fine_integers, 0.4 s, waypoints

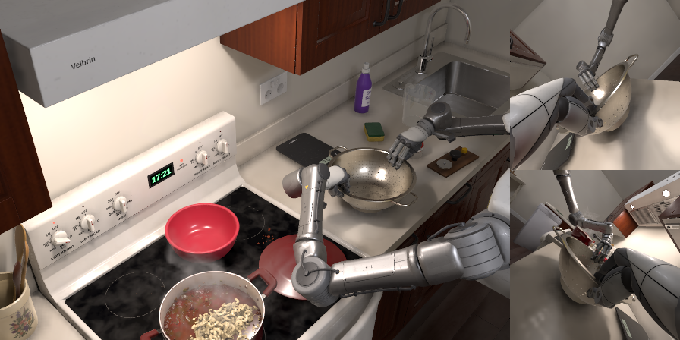R 561 -270 89, 18 48 -86, 7 87 49, 0, tips 17 42 133, 25 55 135, 6 55 135, -11 56 131. L 606 -21 88, 3 -49 -87, 21 85 -48, 0, tips 17 -43 133, 26 -55 136, 5 -55 136, -11 -58 131. Base. Camera -188 1194 1248, 56 -57 -60, -72 -69 -1
56142,-27005,8880,1752,28842,7553,0,1726,4221,13314,2469,5501,13482,638,5461,13492,-1140,5632,13114,60611,-2110,8810,2998,29479,-7698,0,1737,-4304,13339,2584,-5528,13605,486,-5527,13604,-1084,-5807,13083,0,0,0

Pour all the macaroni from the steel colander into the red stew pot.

56205,-26995,8671,1814,28821,7578,29,1722,4200,13225,2450,5603,13482,595,5585,13511,-1146,5732,13110,60603,-2128,8709,3110,29471,-7815,0,1733,-4183,13348,2662,-5558,13617,538,-5646,13610,-1082,-5910,13082,-2,12,1
